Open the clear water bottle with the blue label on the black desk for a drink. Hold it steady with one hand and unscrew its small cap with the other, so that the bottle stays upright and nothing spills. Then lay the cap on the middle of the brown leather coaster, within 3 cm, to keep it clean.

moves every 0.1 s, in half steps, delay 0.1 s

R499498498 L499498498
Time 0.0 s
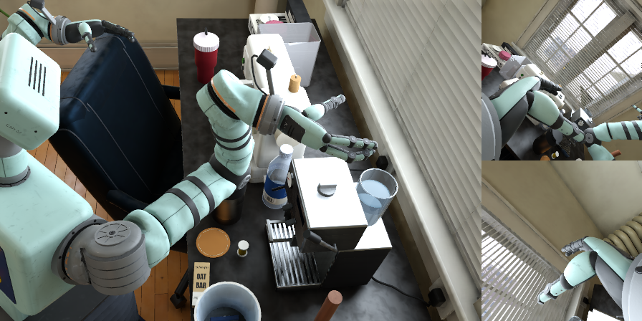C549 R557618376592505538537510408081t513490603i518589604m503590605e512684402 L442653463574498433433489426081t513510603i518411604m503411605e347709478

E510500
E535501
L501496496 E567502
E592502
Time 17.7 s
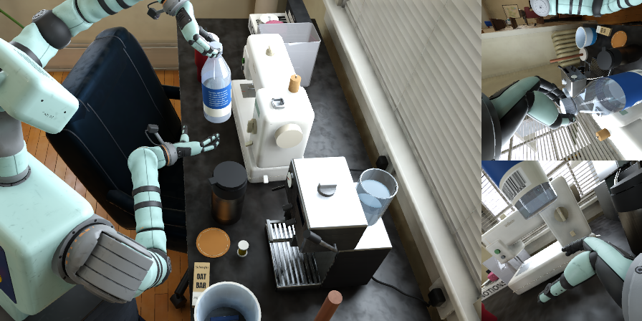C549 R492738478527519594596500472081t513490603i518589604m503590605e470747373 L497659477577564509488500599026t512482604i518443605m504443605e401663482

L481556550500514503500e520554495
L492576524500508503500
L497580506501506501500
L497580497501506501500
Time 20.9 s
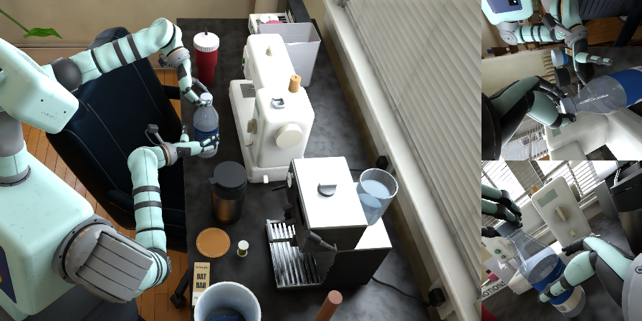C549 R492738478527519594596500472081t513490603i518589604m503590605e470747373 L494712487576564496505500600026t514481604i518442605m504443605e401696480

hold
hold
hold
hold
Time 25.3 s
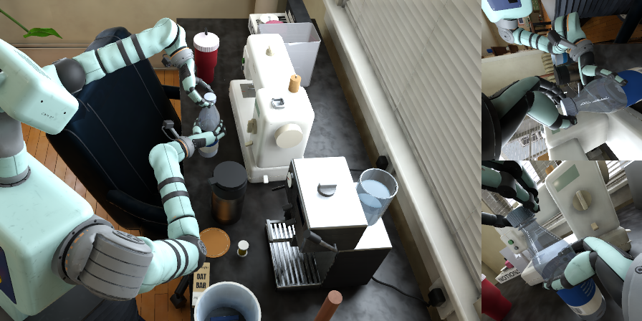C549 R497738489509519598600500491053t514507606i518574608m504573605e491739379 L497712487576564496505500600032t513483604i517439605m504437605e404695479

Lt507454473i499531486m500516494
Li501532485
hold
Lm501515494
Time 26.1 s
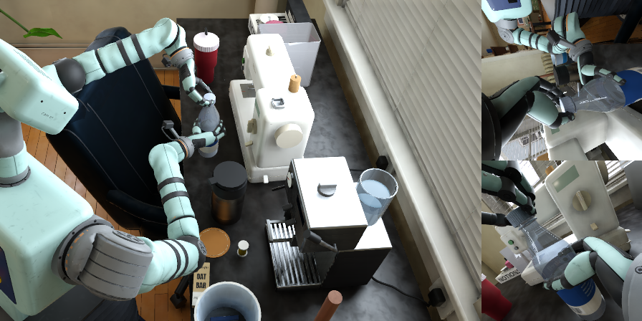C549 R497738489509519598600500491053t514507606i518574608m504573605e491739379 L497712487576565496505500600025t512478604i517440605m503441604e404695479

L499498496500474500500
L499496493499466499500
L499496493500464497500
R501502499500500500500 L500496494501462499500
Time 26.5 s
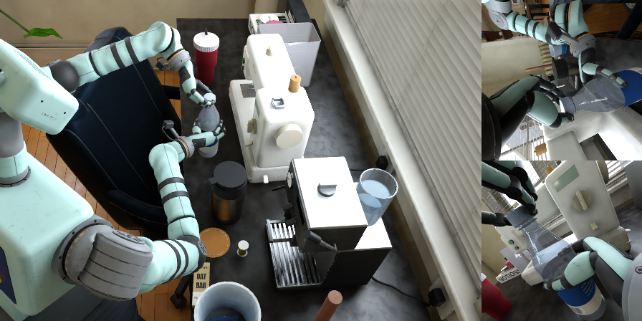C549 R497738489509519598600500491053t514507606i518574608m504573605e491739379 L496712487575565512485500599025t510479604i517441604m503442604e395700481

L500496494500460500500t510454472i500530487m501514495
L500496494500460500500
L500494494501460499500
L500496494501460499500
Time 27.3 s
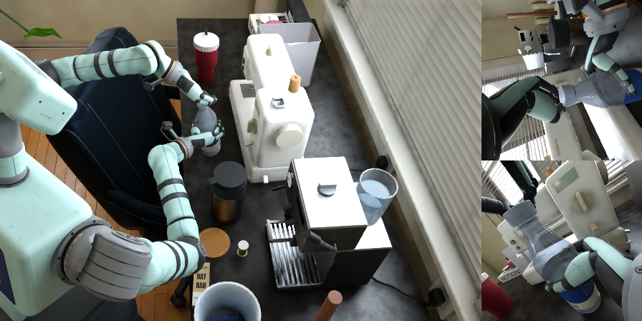C549 R496738488508518598600499492053t510506605i518572608m505572605e491739378 L497712487557564551433500574000t512456596i517455601m504452601e388700483

L503500494490466509500t507476483m500510496
L503500494487466512500t508474481i499521488m500511496
L502500496487468512500t508474480m501512495
L500500497493480507500t509474479i499521487
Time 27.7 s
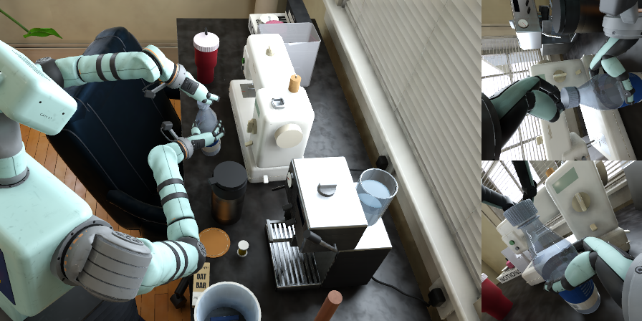C549 R497738488509518598600499491053t512506605i518573608m505572605e491739378 L497712487537572558416500554000t511455597i517459601m503453602e393698483

Lt508473478m500513494
Li499520487
hold
L497500497t508473480
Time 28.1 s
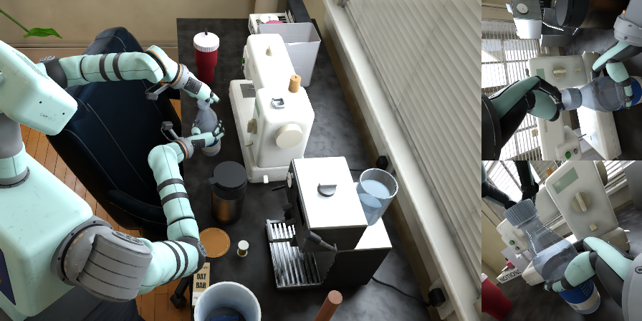C549 R497738488509518598600499491053t512506605i518573608m505572605e491739378 L497711487533574559413500549000t510455598i517460601m508452604e394697482

L499492499t507482489i499513493m496511495
L500482500t504501501i500499500m496504499
L501470501t502520506i500486503m498494501
Rt502536493i499482499 L501464501500502500500t502516506i500491503m499497501
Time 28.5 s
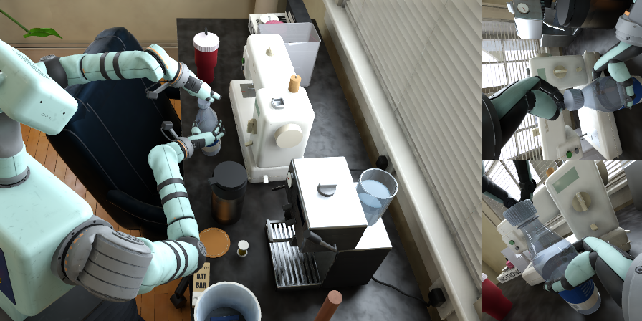C549 R497738489509518598600499491053t513506605i518573608m505572605e491739379 L497709487533574558413500549000t510457599i518456603m504452604e395695483

L499476501500510500500t502520505i500490502m500492501
L499492501501518499500t501508502i500497501m500498501
R500502500 L499498501503526497500t500508500i500494500m500494500
R501502501t500534494i499482500m499488498 L496498501503532497500t500502500i500499500m500499500
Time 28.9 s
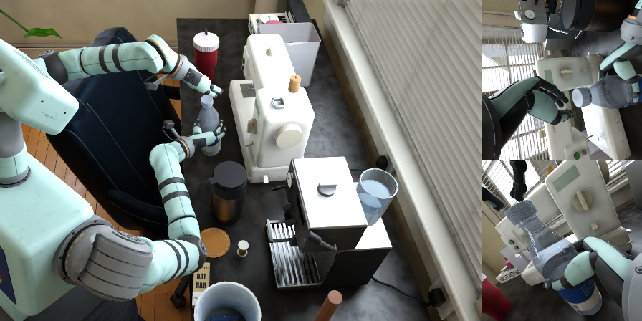C549 R497738489509519598600500491052t514508605i518573608m505573605e491739379 L498706488539573555418501557017t513475605i518446605m504445605e393694484

R506502503 L497498503502534496500t500506500i500494500m500495500
R507504505 L497498503502536496500t500502500i500498500m500498500
R508504503t499534494 L499498501502536496500t500505500i500495500m500495500
R508502503 L499498501503534497500t500502500i500499500m500499500
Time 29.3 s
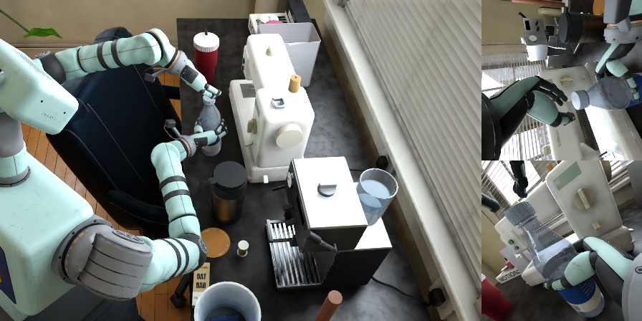C549 R499739490509519598600500491053t514508606i518574608m504572605e491738380 L497705488555571544436502577026t512480605i518441605m504441605e392695484

R508502503 L499498501503534497500t500505500i500495500m500495500
R508502503t497534493m500489498 L499498501502534496500t500502500i500498500m500498500
R507502502 L500498503502534496500t500505500i500495500m500495500
R504502502 L500498503503534497500t500502500i500499500m500499500
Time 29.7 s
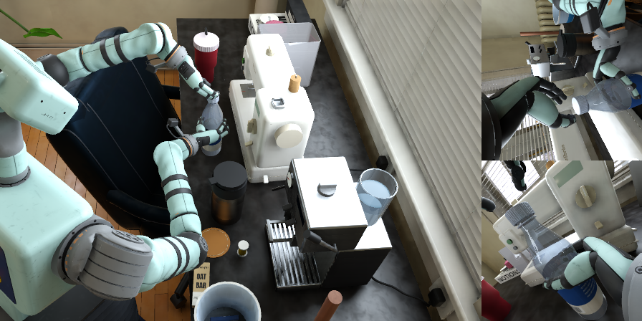C549 R500739492509519598600501491053t514508606i517574608m503572605e492737381 L497706489567569528459502591034t512484605i518437605m504437605e394696483

Rt495534494i500480500m501490499 L501498501504534496500t500505500i500496500m500496500
L500500503502534496500t500502500i500498500m500498500
L500500503502536496500t501505500i500495500m500495500
Rt494535493 L501498501503534497500t501502500i500498500m500498500
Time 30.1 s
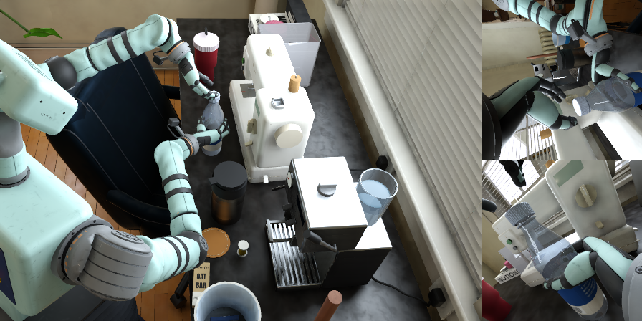C549 R500739492508519598600501491053t514507606i517574608m504572605e492737381 L497706489574566510485501599041t512488605i518434605m504433605e401695480

L501498501503528497500t500504500i500496500m500497500
L500498500503520497500m500498500
L499496499501510499500t500502500i500498500
Rt493535493i501480500
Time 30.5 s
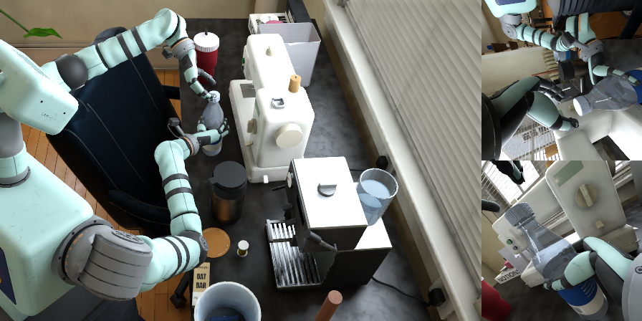C549 R500739492508519598600501491053t514507606i517574608m504572605e492737381 L498705489577564496505500600049t513491605i518430605m504430605e407691479

hold
hold
hold
Rt492535493 L501498499
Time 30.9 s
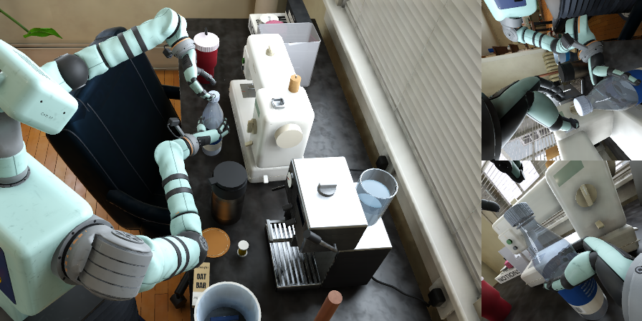C549 R500739492508519598600501491053t514507606i518574608m504572605e492737381 L498705489577564496505500600049t513492605i518429605m504430605e407691479

L503500500
hold
L499500499
Rt491535493m501490499
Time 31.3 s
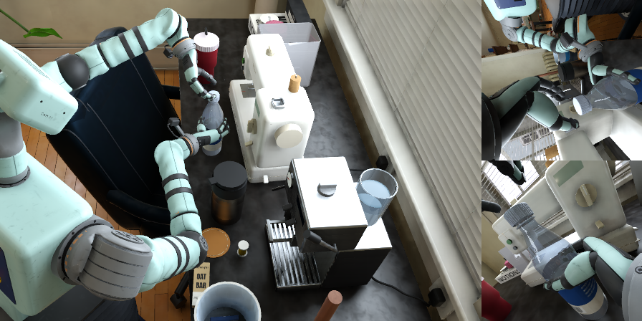C549 R500739492508519598600501491053t513507606i518574608m504572605e491737381 L498706489577564496505500600049t513492605i518429605m504430605e407691478

hold
Lt500499500
L501504499i500501500
L501512501t500498500i500502500m500502500
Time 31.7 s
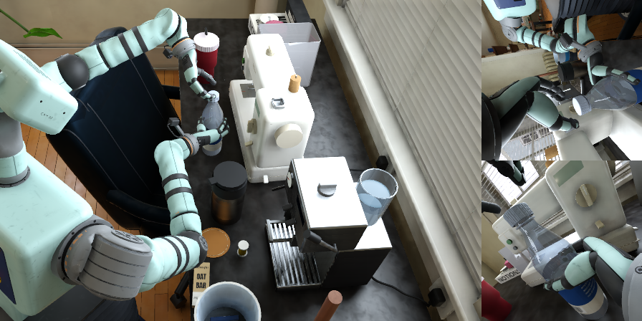C549 R500739492508519598600502491053t512507606i518574608m505571605e491737381 L498706489577564496505500600049t513491605i518429605m504430605e407691478

L501520501t500491499i500505499m500503499
L500524500t500498500i500502500m500502500
L500520500t500493500i500505500m500503500
L500514500t500503500i500499500m500500501
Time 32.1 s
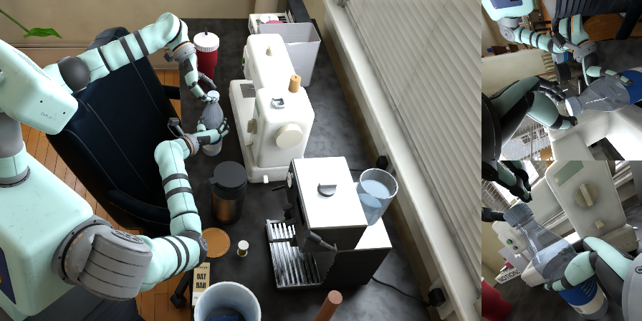C549 R500739492508519598600502491053t512507606i519574608m505571605e491737381 L498711490577564496505500600041t513487604i518433605m504432605e407694478

L501508499i500499500
Rt491535492 Lm500499500
hold
Lt500497500i500503500m500504500
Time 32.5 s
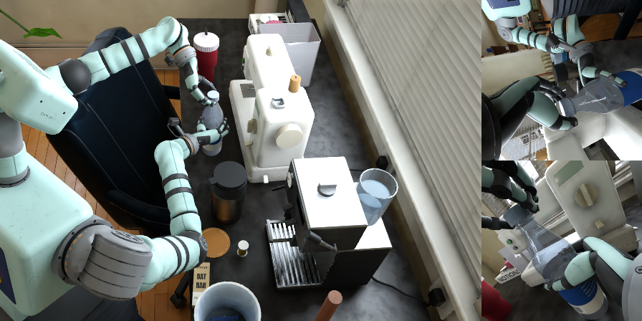C549 R500739492508519598600502491053t512507606i519574608m505571605e491737381 L498713490577564496505500600044t513489604i518433605m504432605e408694477

Lt500495500i500505500m500505500
Lt500495500i500505500m500505500
Lt500495500i500505500m500505500
Lt500496500i500505500m500505500
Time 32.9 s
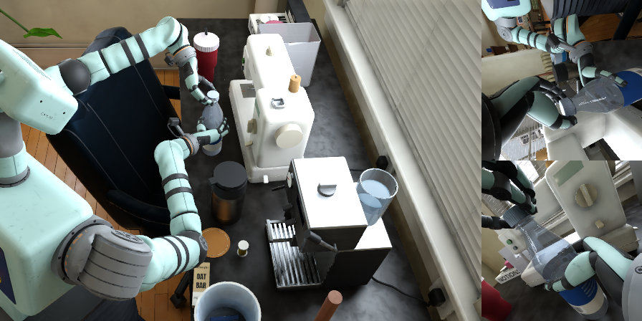C549 R500739492508519598600502491053t511507605i519574608m505571605e491737381 L498713490577564496505500600034t513484604i518438605m504437605e408694477

Lt500496500i500505500m500505500
Lt500501500i500499500m500506500
Lt501482496i500511497m500506498
Lt504464485i499524491m500511495
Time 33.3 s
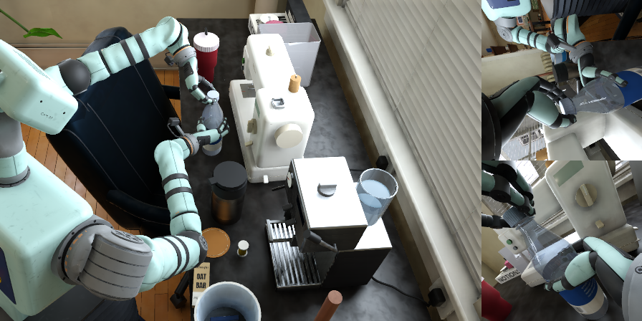C549 R500739492508519598600502491053t511507605i519574608m505571605e491737381 L498713490577564496505500600030t513483605i518440605m504442606e408694477

Lt507453473i499532485m500516492
hold
Lt507454473i499533484m501518492
hold
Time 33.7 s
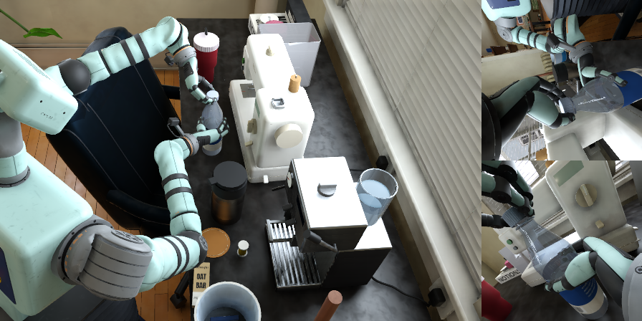C549 R500739492508519598600502491053t511507605i519573608m505571605e491737381 L498713490577564496505500600025t513479604i517441605m503442605e408694477

hold
L499496499500500500500
hold
L500498497
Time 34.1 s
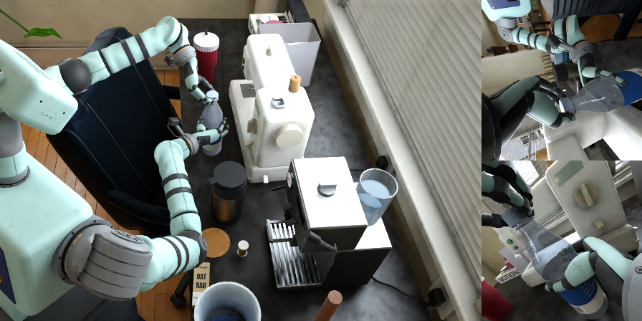C549 R500739492508519598600502491053t511506605i519573608m505571605e491737381 L498713490577564496505500600025t513480604i518442605m503442605e408694477

L500498497500498500500
L499498496500486500500
L500498494500474500500
L500498494500466500500
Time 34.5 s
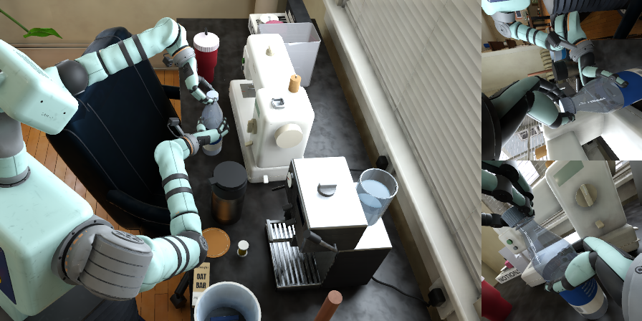C549 R500739492508519598600502492053t511506605i519573608m505571605e492737381 L498713490576564504495500600025t511480604i518442605m504442605e404697479

L500496494500462500500e454520512
L500496494501462499500
Rt495536493i499482500m500492499 L500496494501462499500
L502496493501460499500t511453471i497531486
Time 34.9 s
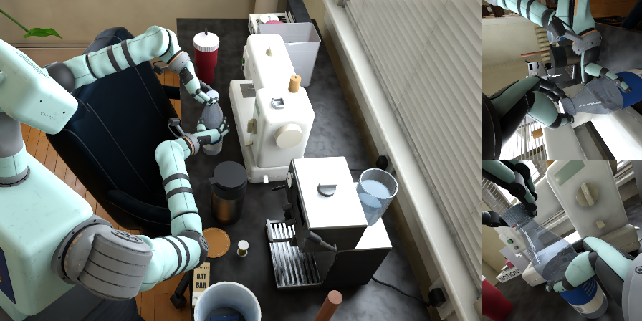C549 R500739492507519598600502492053t509507605i519573608m505571606e492737381 L498713490572565525468500595025t509481604i519443604m504443605e394701481

L503496494501462499500
L503496497501476499500
L501496499
Rt498535493 Lt514452471i497529487
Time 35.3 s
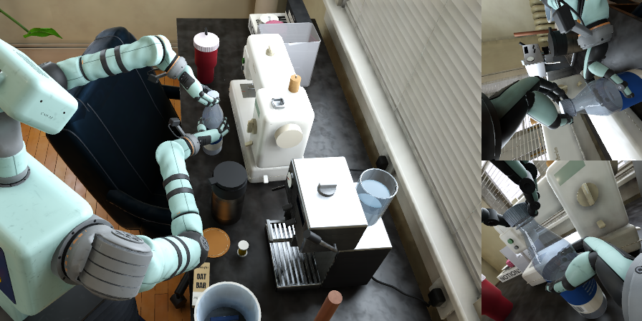C549 R500739492506519598600502493053t508507605i519574608m505571606e492737381 L498713489567565535453501588025t508481604i520445604m504443605e391702482

hold
L500496500503494500500
L501496499503480500500
Rt499535494m500491498 L503496497501464499500t514452469m500516493
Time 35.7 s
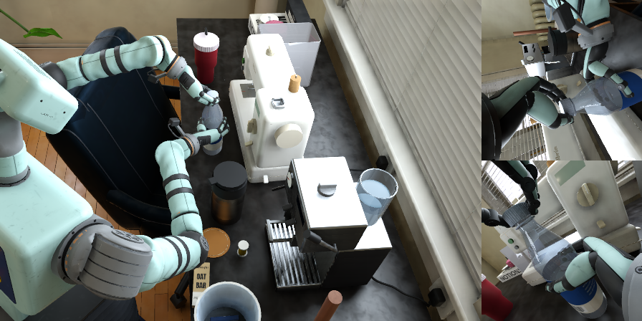C549 R500739492507519598600501493053t509507605i519574608m505571606e492737381 L498713489565565539448500586025t509481604i517444604m504444604e391702482

L502496496501458499500
Rt500535494 L503496494501460501500
L504494496497460506500
Rt501536494i498481500 L503494497490462509500
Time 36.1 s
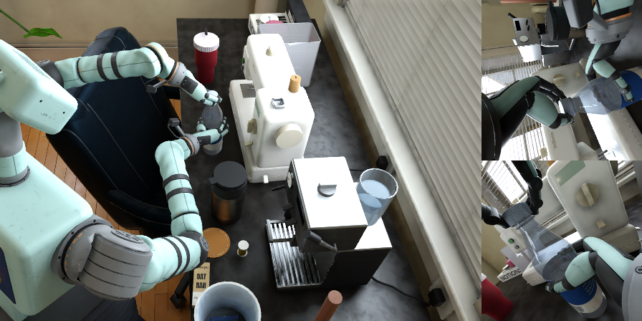C549 R500739492507519598600501493053t509507605i520574608m506571606e492737381 L499713489551566555426500568025t510481604i517443604m503444604e391700482

L503494497487462509500
L504494496487466509500t511453470i500532484
Rt501536494m499491498 L503496494493480507500
L502498496497492503500t508455472i500535483m501517492
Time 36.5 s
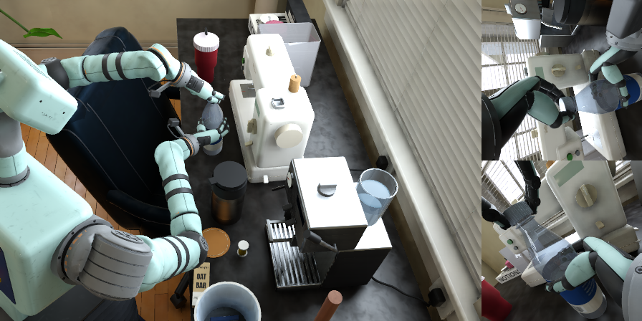C549 R500739492508519598600501492053t509507605i519574608m506571606e492737381 L499712490533574559413500550024t515479604i517441606m503443605e395698482

hold
Rt502536494
L499500496497500500500t507456474i499532485m500516493
L500498497487492506500t506462480i499528488m500513494
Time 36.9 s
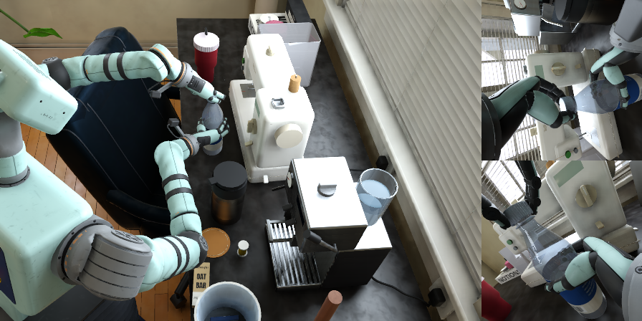C549 R500739492508519598600500491053t510507605i519574608m505571606e492737381 L499712490532574559413500549025t515479604i518441606m503443605e396697482

Rt502536494 L501496499475484512500t505466484i499525490m500512495
Rt503536494i497480500 L503496497471480513500t504469487i499523492m501510496
L503496497470478511500t504471489i499522493m501509497
L503494497468478510500t504473490i500521493
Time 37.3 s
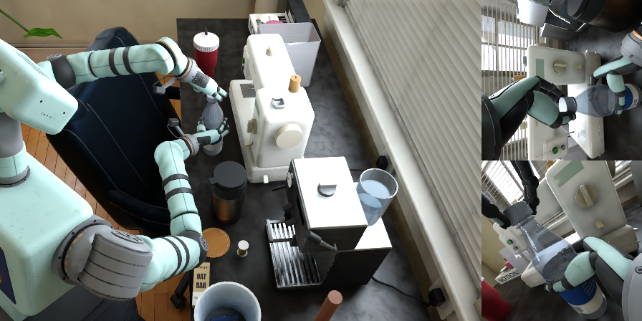C549 R500739492509519598600500491054t510507605i518575608m505571606e492737381 L499712490517587546406500535025t515480604i517440606m503443605e401693481

L501494499468480510500t504473490m500508497
L501496499469480507500t503474491i501520494
L500496500469480507500t503475491m500507498
L500494500467480506500i500519494
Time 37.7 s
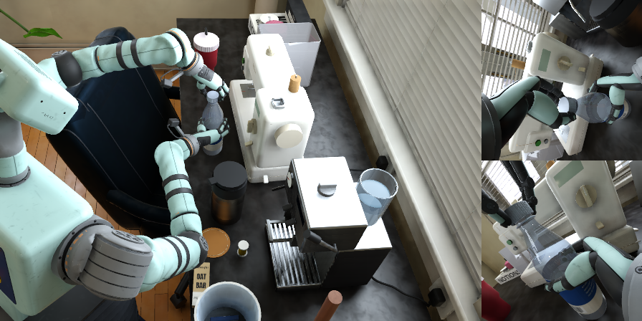C549 R500739492509519598600500491054t510507605i518575608m505571606e492737381 L499712490505596527402500520025t514480604i518440606m503444604e405689480

L500494500466478504500
L500494500467478503500t503476492m501506499
L500496500470476500500
L500496497480452499500
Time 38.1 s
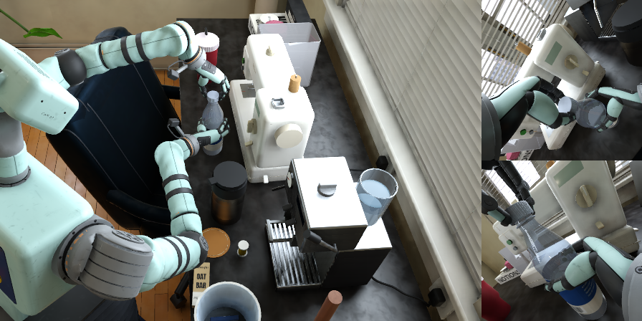C549 R500739492509519598600500491054t511507605i518575608m505571606e492737381 L499712490500600504400500502025t514480604i517440606m503444605e407688479

L499496496492424500500
L497496494497408500500
L499496496500400500500
L502496496500398500500
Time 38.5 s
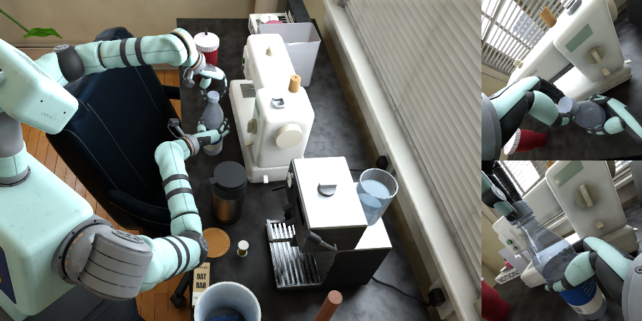C549 R500739492509519598600500491054t511507605i518575608m505571606e492737381 L499712490500600500421500439025t513480604i517441606m503444605e408684479

L502496496500398500500
L502496496500396500500
R499500499 L500496497500398500500
L499496496500406500500
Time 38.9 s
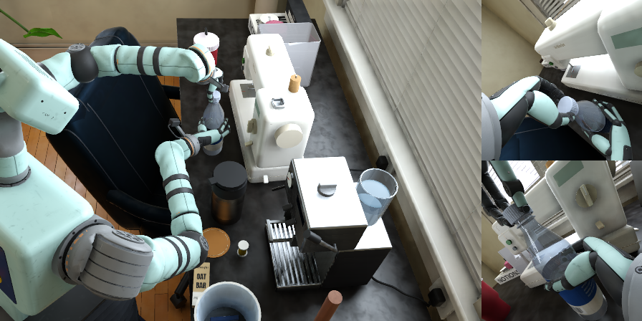C549 R501739492509519598600500491054t511507605i517575608m505571606e492737381 L500712490500600500487500401025t513480604i517441606m503444605e422678470

L497496497501418501500t502482495i500514496m500504499
L496496496501452501500t501494499i500505499m500501500
Lt501500500i500499500m500499500
L494496497500498500500t501501500i500498500m500499500
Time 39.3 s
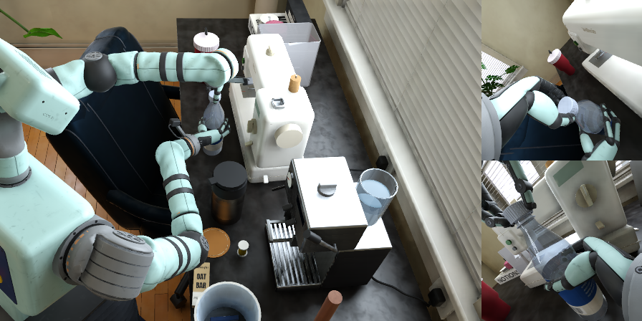C549 R501739492509519598600500491054t511507605i517575608m505571606e492737381 L500712490500600500525500403028t513482604i517440606m503443605e431675461

Lt501501500i500498500m500498500
Lt500502500i500498500m500498500
Lt500505500i500495500m500494500
Lt500504500i500497500m500494500
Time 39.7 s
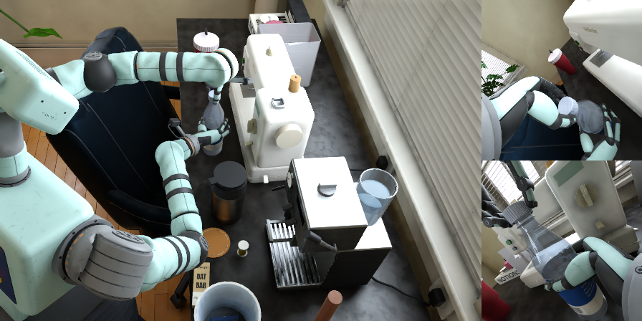C549 R501739492509519598600500491054t511507605i517575608m505571606e492737381 L500711490500600500526500403034t513485604i517437606m503440605e431674461

Rt502536494m499491498 Lt500502500
Ri500478500
L496498498500506500500t500501500i500498499m500498500
L497498500500538500500t500502500i500497499m500497500
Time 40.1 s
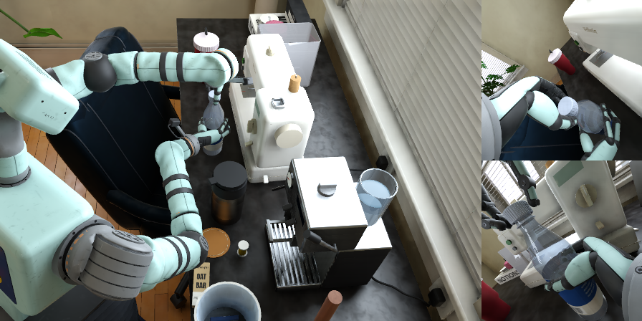C549 R501739492509519598600500491054t511507605i518575608m504571606e492737381 L500712490500600500524500403039t513487604i517435606m503435605e430675461

L499498499500572500500
L496498498499592499500
L494496497499600499500t500501500
L496496498500604500500
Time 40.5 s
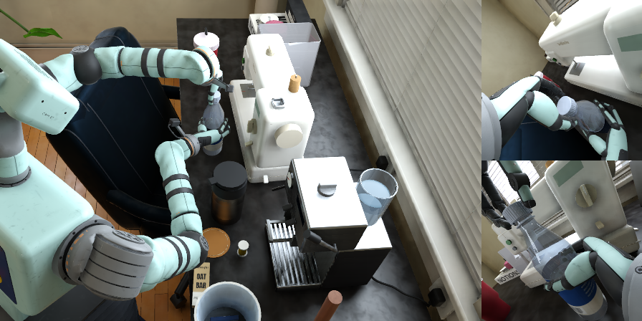C549 R501739492509519598600500491054t511507605i518575608m504571606e492737381 L499712490500600500460500408043t513488604i517432605m503433605e416680474

L497498500500604500500
L499498499497604500500
L499498499497606500500
L497498500499604499500
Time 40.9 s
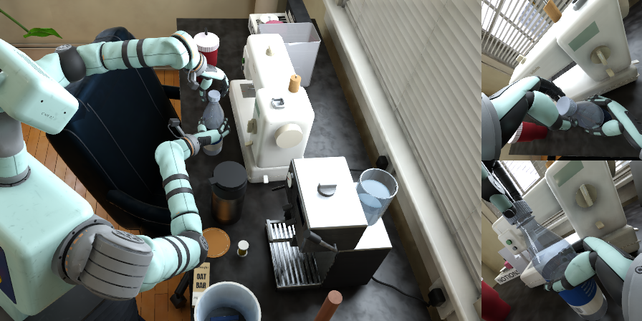C549 R501739492509519598600500491054t511507605i518575608m504571606e492737381 L499712490499600500406499466044t513489604i517432605m503433605e406686480

L497496500499602499500
L499496499499596499500
L500496497499582499500
L500498497499548499500
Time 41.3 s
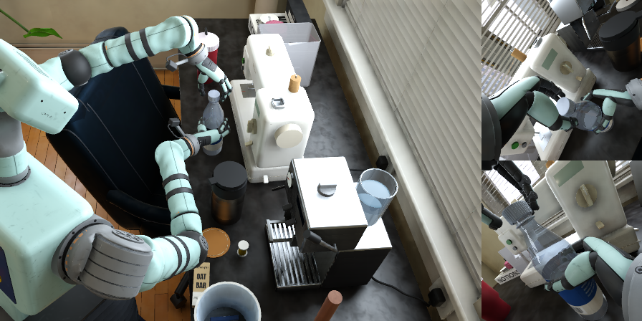C549 R501739492509519598600500491054t511507605i518575608m504571606e492737381 L499711490500600500407500536044t513489604i517432605m503433605e412686476

L497498497500516500500
hold
hold
hold
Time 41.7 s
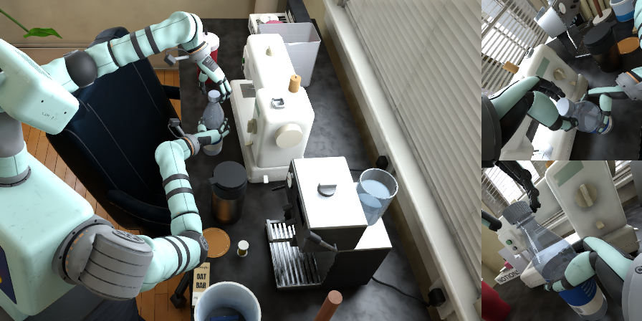C549 R501739492509519598600500491054t511507605i518575608m504571606e492737381 L499712490500600500410500543044t513489604i517432605m503433605e414685475

hold
L501496499t500498500i500501500m500501500
L504494499t500493499i500504500m500502499
Lt500495500i500505500m500505500
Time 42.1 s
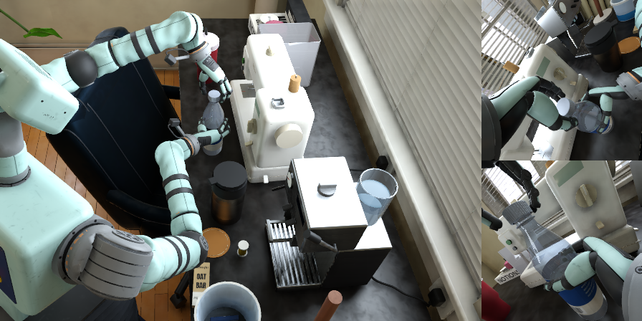C549 R501739492509519598600500491054t511506605i518575608m504571606e492737381 L500711490500600500410500543040t513487604i517433605m503433605e415685475

Lt500496500i500504500
Lt500497500i500504500m500504500
Lt500497500i500504500m500505500
Lt500497500i500504500m500505500
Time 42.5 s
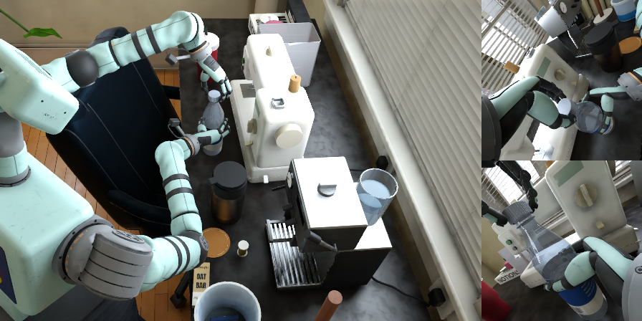C549 R501739492509519598600500491054t511507605i518575608m504571606e492737381 L500711490500600500410500543031t513482604i517439605m503439605e415685475

Lt500502500i500504500m500505500
Lt500498500i500501500m501500500
Lt500491498i500504499m500501499
Lt501484496i500507498m500503498
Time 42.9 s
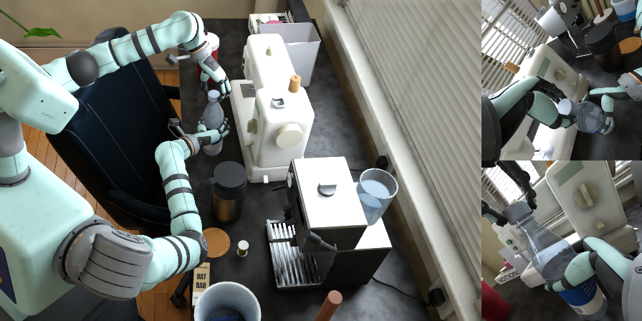C549 R501739492509519598600500491054t511506605i518575608m504571606e492737381 L500711490500600500410500543029t513482604i517440605m503441605e415685475

L499496499500494500500t501484496i500509498m500505498
L499496499500462500500t501485497i500509498m500506499
L499496499500426500500
L499496499501408499500
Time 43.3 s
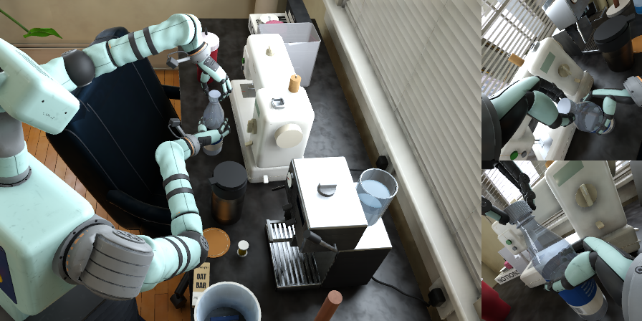C549 R501739492509519598600500491054t512507606i518575608m504571606e492737381 L500711490499600500401499514027t513480604i518441605m503441605e409686478

L499496499501400499500t502485496i499509498
L500496497499396499500
L500496497499396499500
Rt501536493i499479499 L500496497500396500500
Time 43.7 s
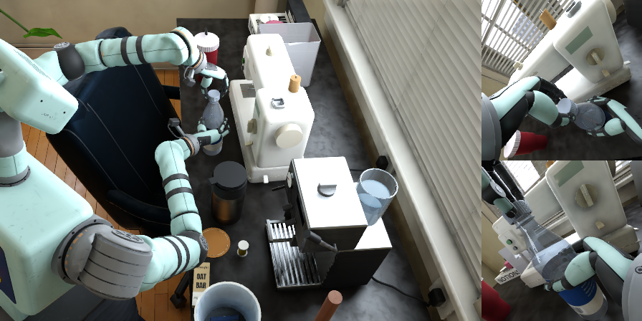C549 R501739492509519598600500491054t511506605i518575608m504571606e492737381 L500711490500600500420500440026t513480604i518441605m503441605e408682479

L501496499500396500500
L501494499500396500500
L499494499501396501500
L499496499501404501500
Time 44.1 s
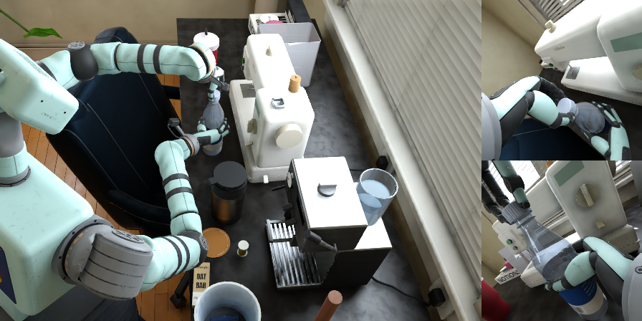C549 R500739492509519598600500491052t511507605i518572608m504572606e491737381 L500711490500600500487500401026t514480604i517441605m503441605e422676470

L499494496501418501500
L496486496501452501500
L497480497500484500500
L496486498
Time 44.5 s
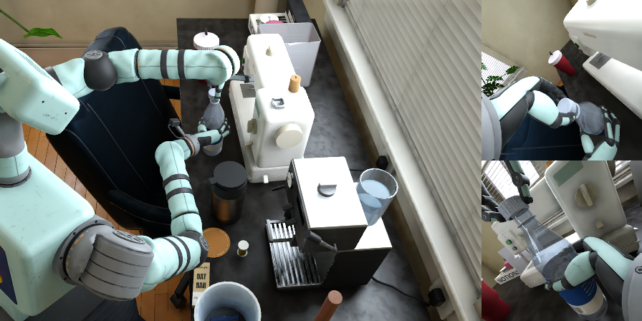C549 R501739492509519598600500491052t511508605i518573608m504572606e491737381 L501709490500600500526500403026t514480604i517441605m503441605e432672459

hold
Rt500534494m500489498
hold
Lt499485496m501505498
